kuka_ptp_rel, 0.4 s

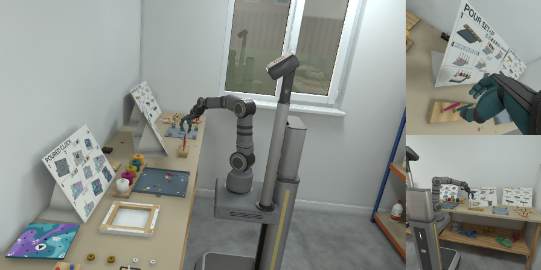R joints 30 0 -17 107 12 38 -19, 382 -302 985, 0 1 -100, 82 -58 -1, 33, tips 13 17 104, 17 63 106, 4 62 105. Torso joints 446. Base. Camera 225 1513 1625, 3 -94 -34, -99 -6 9

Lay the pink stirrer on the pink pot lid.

PTP_REL {A1 0.18, A2 0.37, A3 -0.20, A4 0.47, A5 0.62, A6 -0.77, A7 -0.34}
GRIP(33.6)
